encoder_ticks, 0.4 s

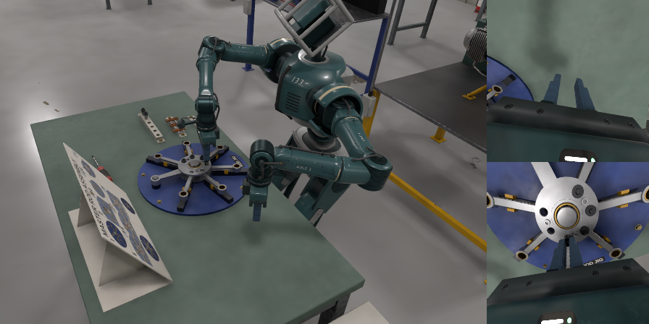R joints 105 0 -109 79 -71 75 78, 453 63 94, 1 0 -100, -8 -100 0, 8. L joints 91 79 -82 103 92 -99 -1, 406 429 140, 0 0 -100, 42 91 0, 28. Torso joints 403. Base. Camera 765 1191 955, -30 -74 -60, -94 34 4
3245,2051,807,2945,1238,2901,2937,8,3083,2951,1113,3218,3098,926,2036,28,403,0,0,2048

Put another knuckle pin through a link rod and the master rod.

3233,2047,799,2943,1229,2892,2940,0,3083,2951,1113,3218,3098,926,2036,28,403,0,0,2048
